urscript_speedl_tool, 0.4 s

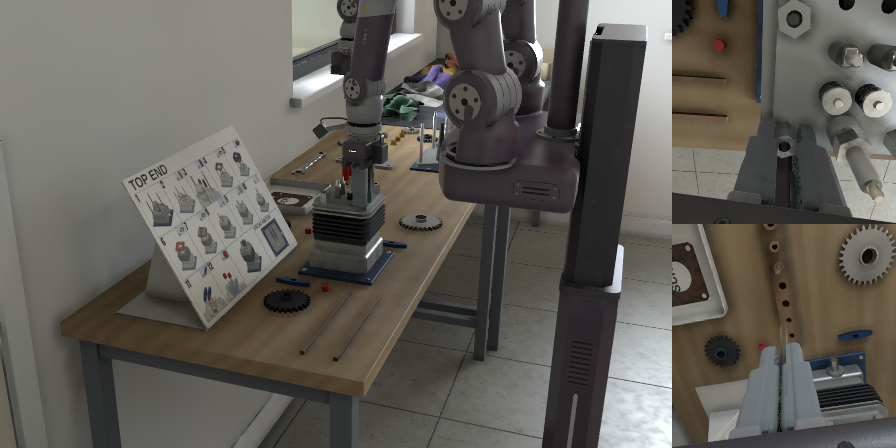R 41 410 1804, 0 100 -1, 94 0 -34, 6. L 55 523 1486, 0 100 -1, 45 0 89, 16. Base. Camera 694, 0 36 93, 100 0 0

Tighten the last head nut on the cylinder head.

speedl(in_tool([-0.001, -0.001, 0.000, 0.00, 0.00, 0.00]), a=5) # right
rq_move(255) # right
speedl(in_tool([0.000, -0.001, 0.001, 0.00, 0.00, -0.47]), a=5) # left
rq_move(170) # left
set_base([0.000, 0.000, 0.000])
